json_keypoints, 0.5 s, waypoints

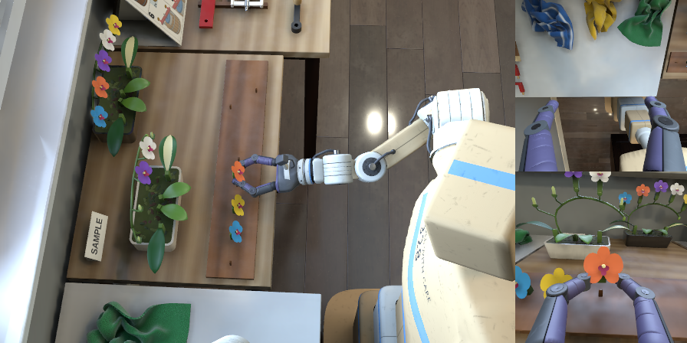R 467 -326 62, 98 -2 -22, -2 -100 0, 8, tips 0 -11 146, 0 14 146. L 453 280 388, 0 0 -100, 0 -100 0, 126, tips 0 75 146, 0 -74 147. Base. Camera 322 420 1664, 6 -43 -90, -100 -3 -5
{"right": {"points": [350.1, -323.9, 88.0, 467.6, -312.1, 62.1, 467.0, -340.6, 62.1], "thumb": [0.0, -11.4, 145.7], "index": [0.0, 13.6, 146.0]}, "left": {"points": [452.0, 279.5, 508.5, 452.5, 206.6, 388.4, 452.6, 352.7, 388.5], "thumb": [0.0, 74.5, 146.0], "index": [0.0, -74.1, 146.5]}, "base": [0.0, 0.0, 0.000]}

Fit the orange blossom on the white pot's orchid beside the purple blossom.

{"right": {"points": [378.4, -291.0, 163.2, 496.0, -285.6, 138.3, 495.3, -305.6, 138.4], "thumb": [0.0, 0.4, 140.4], "index": [0.0, -3.1, 138.8]}, "left": {"points": [451.8, 279.3, 508.7, 452.2, 206.2, 388.7, 452.3, 352.3, 388.6]}, "base": [0.1, -0.2, 0.000]}
